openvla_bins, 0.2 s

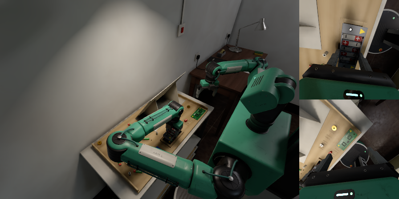R 390 -30 1081, 0 76 65, 99 -10 11, 110. L 141 208 989, 0 76 65, 74 44 -51, 57. Camera 882, -1 -76 -65

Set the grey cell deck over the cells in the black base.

128 128 128 128 128 128 255 128 139 137 127 127 129 119
